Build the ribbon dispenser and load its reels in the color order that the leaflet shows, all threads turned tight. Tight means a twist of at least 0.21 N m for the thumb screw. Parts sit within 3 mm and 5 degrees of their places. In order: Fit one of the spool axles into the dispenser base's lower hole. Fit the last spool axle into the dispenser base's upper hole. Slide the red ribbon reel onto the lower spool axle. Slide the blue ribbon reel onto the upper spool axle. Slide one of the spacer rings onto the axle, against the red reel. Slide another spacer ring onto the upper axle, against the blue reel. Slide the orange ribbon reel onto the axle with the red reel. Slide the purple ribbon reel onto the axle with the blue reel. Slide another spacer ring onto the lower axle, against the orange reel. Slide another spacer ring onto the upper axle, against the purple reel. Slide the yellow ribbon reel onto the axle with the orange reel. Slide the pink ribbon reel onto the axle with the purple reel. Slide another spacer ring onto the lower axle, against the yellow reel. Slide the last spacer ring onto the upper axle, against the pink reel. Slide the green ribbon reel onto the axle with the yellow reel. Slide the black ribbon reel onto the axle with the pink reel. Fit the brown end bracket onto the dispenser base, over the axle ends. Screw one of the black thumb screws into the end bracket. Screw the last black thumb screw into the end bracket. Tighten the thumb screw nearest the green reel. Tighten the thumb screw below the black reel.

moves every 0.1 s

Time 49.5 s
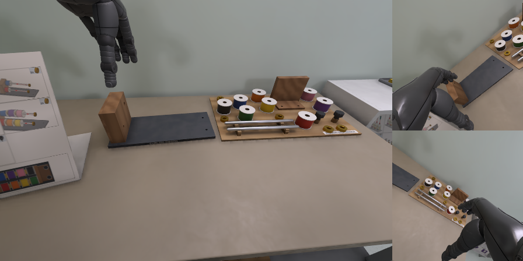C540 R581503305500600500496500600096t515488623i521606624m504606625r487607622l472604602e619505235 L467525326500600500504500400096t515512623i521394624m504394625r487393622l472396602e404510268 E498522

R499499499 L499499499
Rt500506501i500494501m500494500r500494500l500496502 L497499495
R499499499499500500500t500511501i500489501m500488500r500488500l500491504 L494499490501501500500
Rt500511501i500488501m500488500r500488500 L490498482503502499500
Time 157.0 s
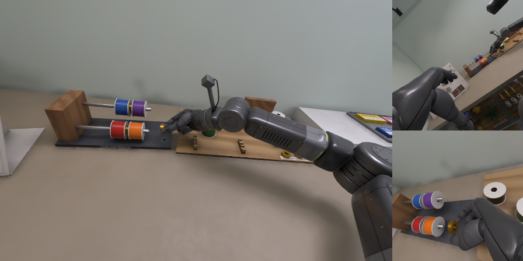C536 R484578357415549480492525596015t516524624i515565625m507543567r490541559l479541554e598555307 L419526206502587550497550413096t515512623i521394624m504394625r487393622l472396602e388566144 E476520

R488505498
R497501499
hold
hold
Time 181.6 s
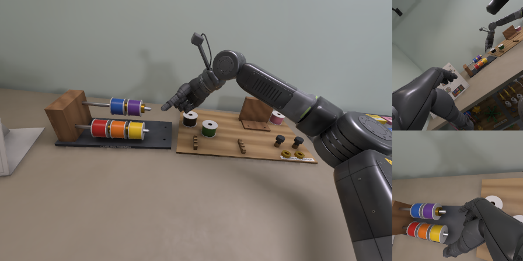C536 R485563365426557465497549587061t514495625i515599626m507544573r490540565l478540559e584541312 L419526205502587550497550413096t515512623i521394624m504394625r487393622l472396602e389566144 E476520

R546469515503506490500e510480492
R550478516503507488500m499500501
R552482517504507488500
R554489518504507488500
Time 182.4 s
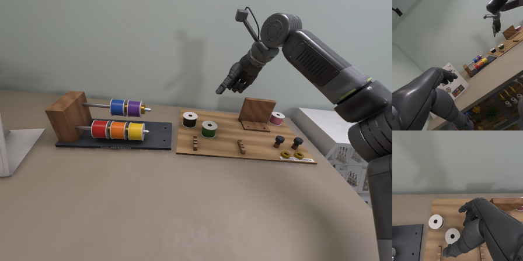C536 R530550381445582485529536589061t515495625i515599626m506544574r490540566l479539560e593532306 L419526206502587550497550413096t515512623i521394624m504394625r487393622l472396602e389567144 E476520

R553497518504507488500e506495495
R553498518504507488500e505495496
R553499518504507488500e504497497
R554499517504507488500e504498497
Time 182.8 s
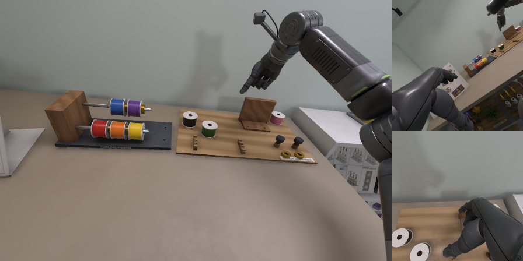C536 R553550389458591495543525587061t515495625i515599626m506544574r490540566l479539560e595530304 L419526206502587550497550413096t515512623i521394624m504394625r487393622l472396602e389566144 E476520

R554502517504507488500e503498498
R553504518504507488500
R552505518504507488500
R552508518504507489500
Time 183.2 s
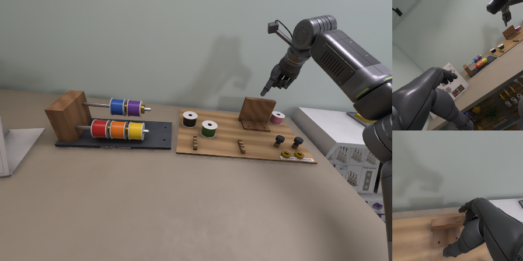C536 R575552397474596503554513583061t515495625i515599626m506544574r490540566l479539560e595530303 L419526206502587550497550413096t515512623i521394624m504394625r487393622l472396602e388566144 E476520

R551513517503506490500
R547521516503505491500
R541528514503504493500
R534532511502503495500
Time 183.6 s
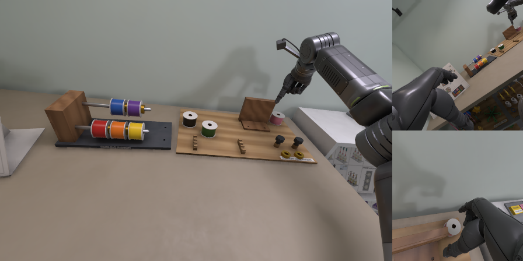C536 R595560404486599508561503579061t515495625i515599626m506544574r490540566l479539560e596534305 L419526206502587550497550413096t515512623i521394624m504394625r487393622l472396602e388566144 E476520

R525532508501502497500e504511500
R514528505
R506521501
R501512499
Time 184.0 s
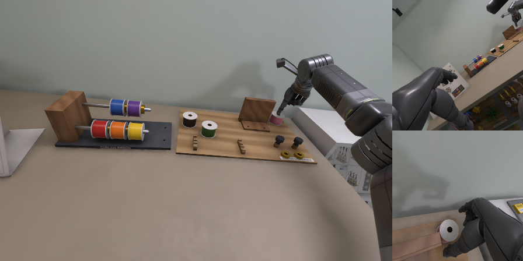C536 R603573406489599508563500578061t515495625i515599626m506544574r490540566l479539560e597539305 L419526206502587550497550413096t515512623i521394624m504394625r487393622l472396602e388567144 E476520

R500504499
hold
hold
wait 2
R499498499
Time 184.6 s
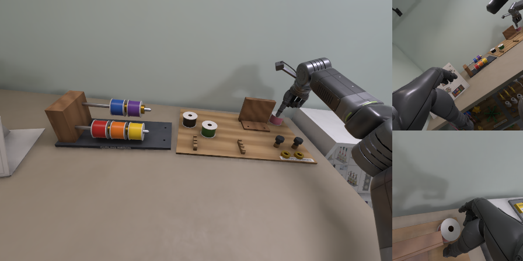C536 R603574407489599509563500578061t515495625i515599626m506544574r490540566l479539560e598539305 L419526206502587550497550413096t515512623i521394624m504394625r487393622l472396602e388567144 E476520

hold
R499497498
hold
R500498499
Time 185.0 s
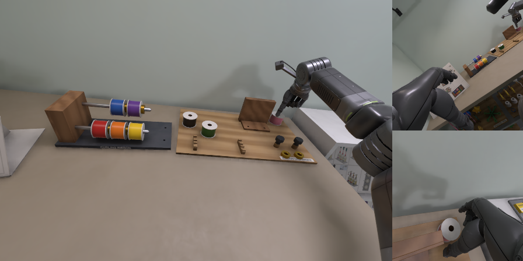C536 R602574406489599509563500578061t515495625i515599626m506544574r490540566l479539560e598539305 L419526206502587550497550413096t515512623i521394624m504394625r487393622l472396602e388567144 E476520

hold
R500502499t500505500i500495500
R500508499t500510500i500490500
R500512499t500510500i500490500
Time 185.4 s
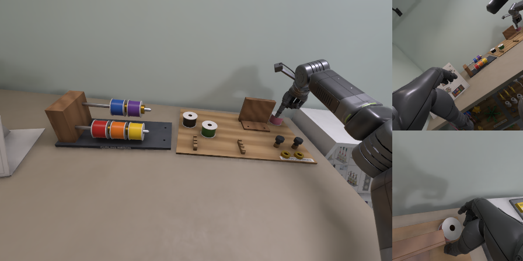C536 R602576407489599509563500578050t515502625i515591626m506544574r490540566l479539560e598540305 L419526206502587550497550413096t515512623i521394624m504394625r487393622l472396602e388567144 E476520

R500514499t500510499i500491499
R500512499501500500500t500510500i500490500
R500509499t500510500i500489500
R500505499t500502500i500497500
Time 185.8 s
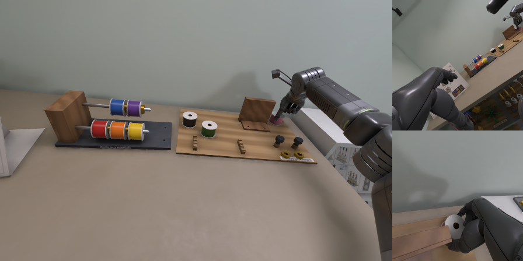C536 R602581407489599509563500578034t515513625i514580626m506544574r490540566l479539560e600542304 L419526206502587550497550413096t515512623i521394624m504394625r487393622l472396602e388567144 E476520

Rt501505499i501495499m501500498r500500498l500500498
Rt501509499i502490499m501500497r500500497
Rt500510499i501490499m500500497r500500497l501500497
R500495499t500512499i501488499m500500497r500500497
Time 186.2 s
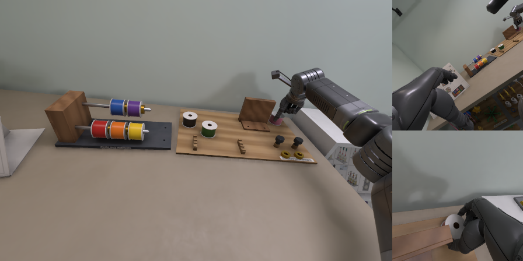C536 R602582407489599509563500578032t515513624i515579625m506544571r490540563l479539557e600543304 L419526206502587550497550413096t515512623i521394624m504394625r487393622l472396602e388567144 E476520

R500488499m500500497r500500497l501501497
R499479496t501513499m500500497r500500497
R498473491500500500500m500500497r500500497l500500498
R496473481499501501500m500500497r500501497l500500498
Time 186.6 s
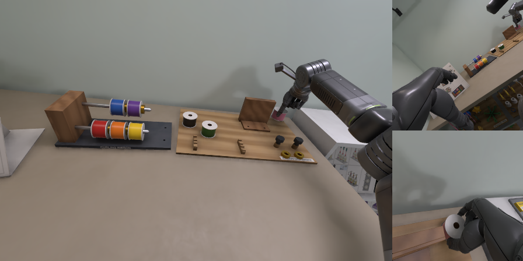C536 R602573404489599509563500578032t515514624i515579625m506544567r490540559l479540554e600540303 L419526206502587550497550413096t515512623i521394624m504394625r487393622l472396602e388567144 E476520

R494475471498501503500
R492479460497502506500m500500497r500501498l500501498
R490481452495504510500e528498475
R488484449492506513500e524498477
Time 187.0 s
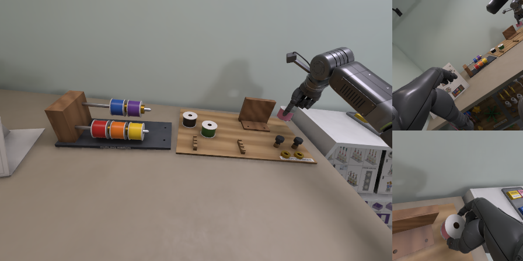C536 R598565388479598505566510575032t515514624i515579625m506544564r490541557l479541552e611539295 L419526206502587550497550413096t515512623i521394624m504394625r487393622l472396602e388566144 E476520

R484487451491507516500t502512499m500501498r499501499l500501499
R479490456490507517500
R473492461490507517500
R468494466490507517500
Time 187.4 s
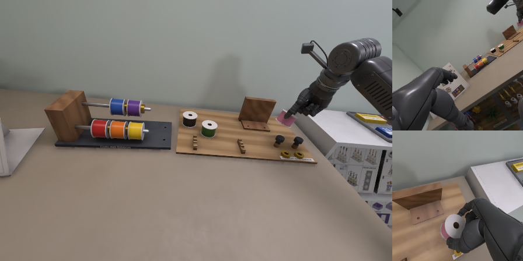C536 R588561370457590497568534565032t516514625i515579625m506545562r490542556l478542551e618540288 L419526206502587550497550413096t515512623i521394624m504394625r487393622l472396602e388566144 E476520

R464496470490507517500
R460497473490507517500
R458498477490507517500
R456499480490507518500e499499500
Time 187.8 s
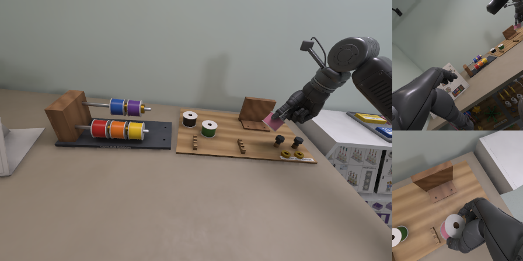C536 R570560360437577492563558552032t516514625i515579625m506545562r490542556l478542551e619541287 L419526206502587550497550413096t515512623i521394624m504394625r487393622l472396602e388566144 E476520

R455500482490507518500
R455501485491507517500
R453502487490507517500
R453503490490507517500
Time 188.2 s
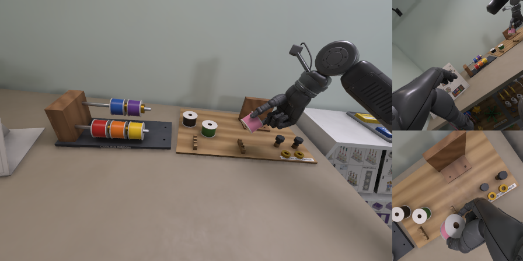C536 R554560354421561490553575539032t516514625i515579625m506545562r490542556l478542551e618542288 L419526206502587550497550413096t515512623i521394624m504394625r487393622l472396602e388566144 E476520

R452503492491507518500
R452504496491507518500
R452504500491507517500e491499511
R452504506490508517500
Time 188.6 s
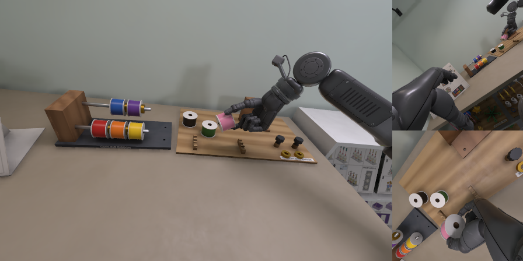C536 R531561353407537493534591522032t516514625i515579625m506545562r490542556l478542551e615543291 L419526206502587550497550413096t515512623i521394624m504394625r487393622l472396602e388566144 E476520

R453505511491508518500
R455507518491508518500
R457508525491507517500
R456509531492507516500
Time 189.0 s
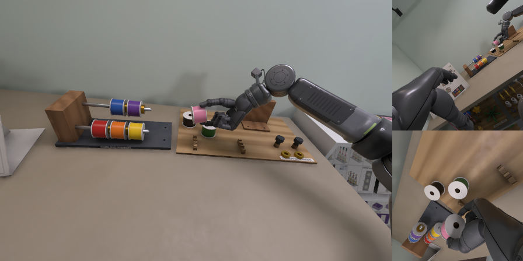C536 R515563360401516499516598509032t516514625i515579625m506545562r490542556l478542551e608544299 L419526206502587550497550413096t515512623i521394624m504394625r487393622l472396602e388566144 E476520

R455510534493506514500e466506525
R456510530495505510500
R459512523497503506500
R465512513499502503500
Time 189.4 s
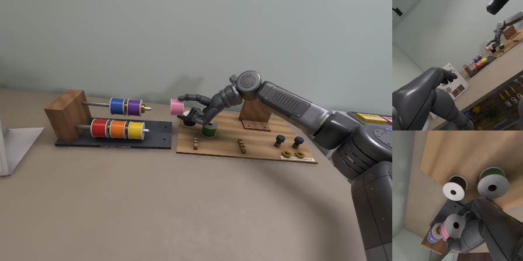C536 R495567373400501504501600500032t516514625i515579625m506545562r490542556l478542551e594546308 L419525206502587550497550413096t515512623i521394624m504394625r487393622l472396602e388566144 E476520

R473512505
R483508501500501501500
R492504499
hold
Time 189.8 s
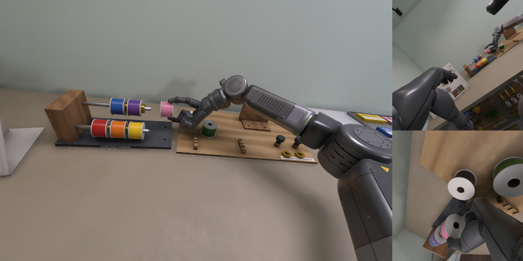C536 R489570374400500505500600500032t516514625i515579625m506545562r490542556l478542551e588548311 L419525205502587550497550413096t515512623i521394624m504394625r487393622l472396602e389566144 E476520

Rt500512498i501488498r500501499
hold
hold
hold
R502499500
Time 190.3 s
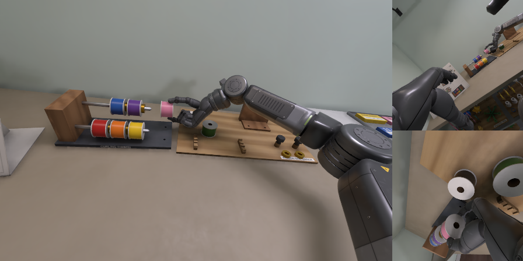C536 R489570374400500505500600500032t515514624i515579625m506545562r490543556l478542551e588548311 L419525205502587550497550413096t515512623i521394624m504394625r487393622l472396602e388566144 E476520

hold
hold
hold
R493500499
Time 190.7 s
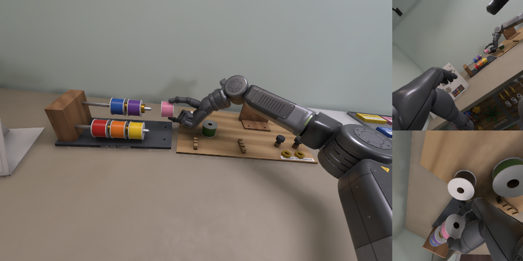C536 R489570374400500505500600500032t515514624i515579625m506545562r490543556l478542551e588548311 L419525205502587550497550413096t515512623i521394624m504394625r487393622l472396602e388566144 E476520

R485500498
R482500498
R485499499
R487499499
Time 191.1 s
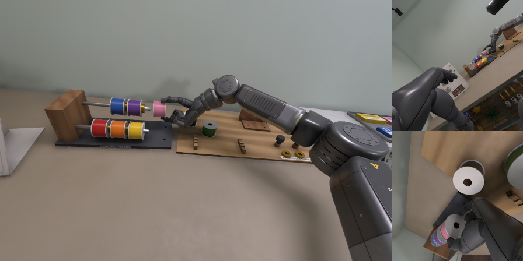C536 R482571373400500505500600500032t515514624i515579625m506545562r490543556l478542551e584548313 L419525205502587550497550413096t515512623i521394624m504394625r487393622l472396602e389566144 E476520

R488499498e491496502
R487499497
R484498497
R480499497
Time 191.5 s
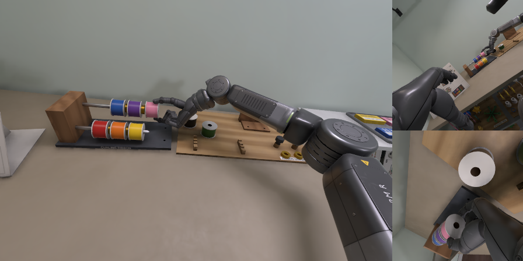C536 R475572373400500505500600500032t515514624i515579625m506545562r490543556l478542551e580548314 L419526206502587550497550413096t515512623i521394624m504394625r487393622l472396602e389567144 E476520

R477498497
R479498497
R484498497
R491498498
